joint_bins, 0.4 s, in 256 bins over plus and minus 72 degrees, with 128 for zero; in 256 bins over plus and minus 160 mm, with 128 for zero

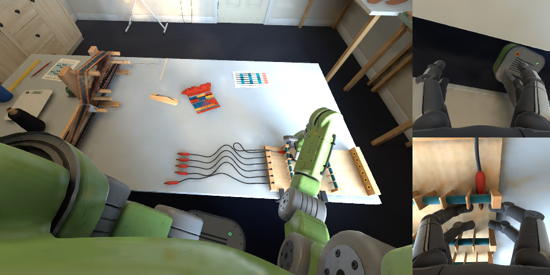R joints 13 3 39 66 128 137 105, 519 -301 752, 0 0 -100, 98 18 0, 23, tips 18 -20 130, 18 20 130, -18 20 131, -18 -19 130. L joints 87 -45 80 78 118 150 142, 95 498 821, 0 0 -100, 37 -93 0, 126, tips 18 74 147, 18 -74 147, -18 -74 147, -18 74 147. Torso joints 632. Base. Camera 98 16 1463, 50 12 -86, 23 -97 0

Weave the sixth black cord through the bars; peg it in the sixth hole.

128 128 127 128 129 127 129 37 128 130 128 128 125 128 128 125 128 128 131 128 128 128 128 128 128 128 128 255 128 128 128 128 128 128 128 128 128 128 128 128 128 128 128 128
